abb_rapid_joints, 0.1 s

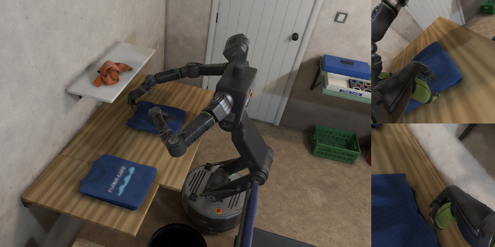R joints 73 0 -82 45 66 -42 9, 648 84 54, 6 5 -100, 77 63 8, 0, tips 21 44 91, 17 57 127, 6 43 81, -10 39 69, -22 38 60. L joints 50 66 -64 116 97 -56 -44, 374 191 69, 1 -3 -100, -14 99 -3, 32, tips 14 -24 124, 21 -70 125, 4 -71 126, -13 -71 122, -28 -73 109. Torso joints 413. Base. Camera -222 1484 1327, 25 -72 -65, -92 -39 7
T_ROB_R: MoveAbsJ [73.0,-0.4,-82.0,45.1,66.1,-42.3,8.9], vmax, fine, tool0;
T_ROB_R: g_MoveTo 0.0;
T_ROB_R: Set_thumb [20.5,44.0,90.9];
T_ROB_R: Set_index [16.6,57.1,127.1];
T_ROB_R: Set_middle [6.1,43.3,81.0];
T_ROB_R: Set_ring [-10.1,39.2,69.3];
T_ROB_R: Set_little [-22.3,38.4,60.5];
T_ROB_L: MoveAbsJ [50.1,65.9,-63.8,116.0,96.9,-56.5,-43.7], vmax, fine, tool0;
T_ROB_L: g_MoveTo 31.6;
T_ROB_L: Set_thumb [14.5,-23.7,124.5];
T_ROB_L: Set_index [20.8,-70.1,125.4];
T_ROB_L: Set_middle [4.5,-70.5,125.8];
T_ROB_L: Set_ring [-12.6,-70.6,121.9];
T_ROB_L: Set_little [-27.8,-72.7,109.3];
Set_torso [412.6];
Set_base [0.0,0.0,0.0];

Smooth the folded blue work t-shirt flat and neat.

T_ROB_R: g_MoveTo 70.6;
T_ROB_R: Set_thumb [15.4,-3.9,124.6];
T_ROB_R: Set_index [19.7,101.4,125.6];
T_ROB_R: Set_middle [3.9,92.1,124.3];
T_ROB_R: Set_ring [-12.5,79.6,120.6];
T_ROB_R: Set_little [-25.1,64.4,103.5];
T_ROB_L: g_MoveTo 31.9;
T_ROB_L: Set_thumb [14.5,-23.4,124.5];
T_ROB_L: Set_index [20.8,-70.1,125.7];
T_ROB_L: Set_ring [-12.6,-70.5,121.9];
T_ROB_L: Set_little [-27.8,-72.5,109.3];
Set_base [-0.1,0.0,0.0];
